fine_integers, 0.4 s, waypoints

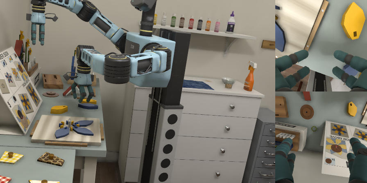R 545 -163 1152, 0 0 -100, 0 100 0, 112, tips 19 -66 131, 19 66 131, -19 66 131, -19 -66 131. L 361 86 926, 1 1 -100, 22 -98 0, 43, tips 19 29 114, 19 -30 114, -19 -30 114, -19 30 114. Base. Camera 632 1396 1355, -37 -89 -26, -93 35 12
54536,-16251,115223,0,-31394,21,11170,1857,-6583,13116,1857,6568,13122,-1857,6568,13122,-1857,-6568,13122,36133,8601,92623,-31184,-3434,-136,4302,1857,2937,11357,1857,-2986,11396,-1857,-2986,11396,-1857,2992,11402,0,0,0

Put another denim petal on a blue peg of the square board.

54535,-16317,115211,3,-31395,10,11170,1857,-6583,13116,1857,6567,13122,-1857,6567,13122,-1857,-6567,13122,30251,-3083,89878,-31246,3501,-39,4288,1855,2932,11363,1857,-2979,11406,-1857,-2979,11407,-1857,2984,11412,0,-1,0
